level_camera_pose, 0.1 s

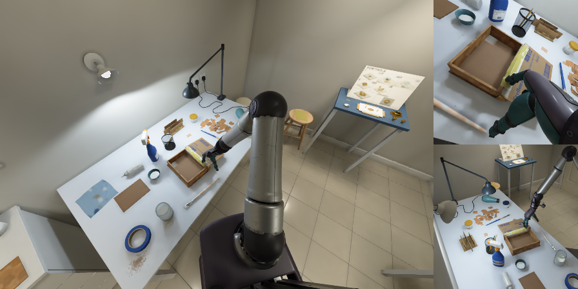R -42 763 493, 0 96 -28, -73 19 65, 96, tips 15 -13 123, 24 105 124, 7 106 125, -10 40 66, -22 39 59. Base. Camera 848, 0 76 65, 100 0 0
R490691373500596472427519565096t500500500i500500500m500500500r500500500l500500500 B500500500

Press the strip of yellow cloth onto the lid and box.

R489689374501596471427520565096m499500500
